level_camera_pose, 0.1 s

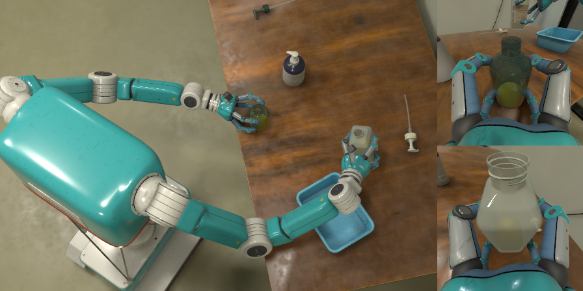R 285 1789 626, 36 38 85, 76 41 -50, 83, tips 0 -49 123, 46 0 123, 0 47 123, -48 0 123. L -27 1867 760, 95 17 -28, -8 -70 -71, 80, tips 0 47 123, 45 0 123, 0 -46 123, -47 0 123. Camera 1927, -8 94 33, 100 8 0
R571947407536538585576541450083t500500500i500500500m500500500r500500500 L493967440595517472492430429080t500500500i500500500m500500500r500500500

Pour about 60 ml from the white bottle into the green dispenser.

R564946413532538587585530456068t500513499i478500496m500479497r522500497 L493967440595517472492430429065t500488499i479500496m500520497r521500497
